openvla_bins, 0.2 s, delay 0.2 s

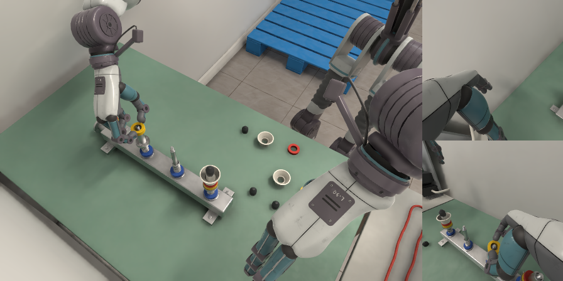R -182 -28 774, 42 57 70, -34 82 -46, 15, tips 24 33 133, 26 82 136, 9 55 81. L 118 150 464, 2 55 83, 77 -54 35, 119, tips 21 13 152, 30 -130 154, 6 -130 154. Base. Camera 794, -2 -55 -83

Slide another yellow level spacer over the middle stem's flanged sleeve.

129 137 140 128 128 128 23 128 128 128 128 128 128 128 128 128 128 128 128 128 128 128 255 128 128 128 128 128 128 128 128 128 128 128 128
